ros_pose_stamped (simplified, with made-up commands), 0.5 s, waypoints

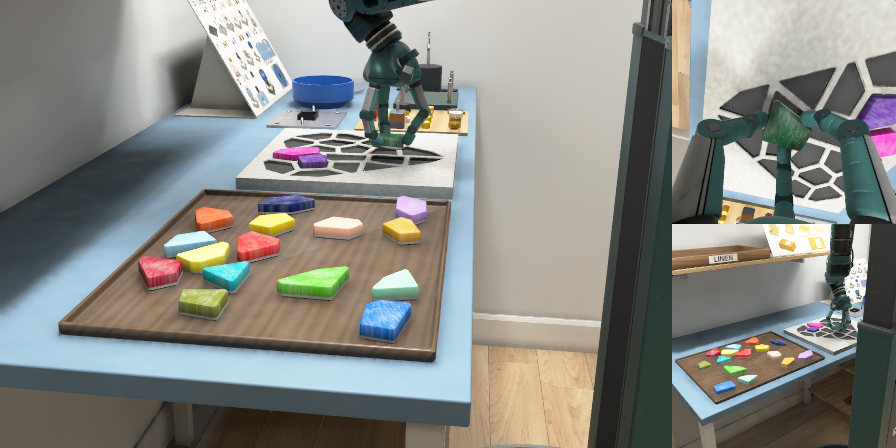R 285 -281 62, 0 0 -100, 97 -23 0, 44, tips 0 -30 152, 27 15 152, -26 15 152. Base. Camera 262 1184 395, 8 -94 -32, -100 -8 0
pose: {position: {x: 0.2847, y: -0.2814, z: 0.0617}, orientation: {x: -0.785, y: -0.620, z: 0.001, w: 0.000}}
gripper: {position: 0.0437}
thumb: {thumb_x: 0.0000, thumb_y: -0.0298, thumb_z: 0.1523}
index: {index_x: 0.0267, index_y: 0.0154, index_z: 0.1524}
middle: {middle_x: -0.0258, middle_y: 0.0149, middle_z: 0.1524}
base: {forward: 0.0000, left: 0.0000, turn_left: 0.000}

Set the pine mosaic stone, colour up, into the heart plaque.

pose: {position: {x: 0.2851, y: -0.2814, z: 0.0377}, orientation: {x: -0.785, y: -0.619, z: -0.003, w: -0.001}}
gripper: {position: 0.0289}
thumb: {thumb_x: 0.0000, thumb_y: -0.0244, thumb_z: 0.1507}
index: {index_x: 0.0201, index_y: 0.0117, index_z: 0.1501}
middle: {middle_x: -0.0194, middle_y: 0.0113, middle_z: 0.1501}
base: {forward: 0.0001, left: 0.0000, turn_left: 0.000}
